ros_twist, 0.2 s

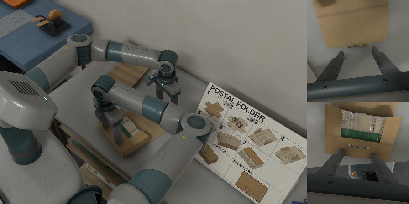R 395 177 62, -1 0 -100, -10 -99 0, 80. L 669 147 29, 0 0 -100, 11 99 0, 80. Base. Camera -34 -535 1167, 45 49 -75, 73 -69 -1

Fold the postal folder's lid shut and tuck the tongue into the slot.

right_twist: {linear: {x: 0.000, y: 0.000, z: 0.000}, angular: {x: 0.00, y: 0.00, z: 0.00}}
right_gripper: {position: 0.080}
left_twist: {linear: {x: -0.008, y: -0.001, z: -0.023}, angular: {x: 0.00, y: 0.00, z: 0.00}}
left_gripper: {position: 0.080}
cmd_vel: {linear: {x: 0.000, y: 0.000}, angular: {z: 0.00}}
